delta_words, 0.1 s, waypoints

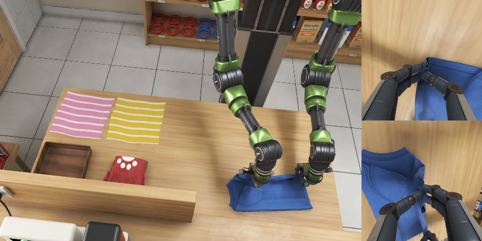R 348 1262 577, -1 93 36, -3 -36 93, 0, tips 0 -5 141, 12 7 145, -12 6 144. L 570 1312 604, -4 94 35, 10 35 -93, 0, tips 0 5 141, 12 -8 144, -12 -8 145. Base. Camera 1356, 3 83 56, 100 -4 0

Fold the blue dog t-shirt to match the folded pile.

R down 3 near 12 tipnear 1t500511495i500488495m500491496 L down 2 near 3 tipaway 2t500488494i500511495m500512495 B500500500
